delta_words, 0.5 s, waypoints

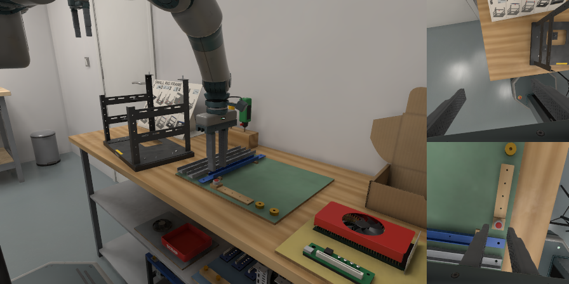R 11 332 783, 0 100 -1, -71 0 -70, 36. L -632 -88 1420, 0 100 0, 70 0 -71, 128. Base. Camera 1219, 0 31 95, 100 0 0

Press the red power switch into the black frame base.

R left 2 down 7 near 1 tipaway 0 L away 1 B500500500
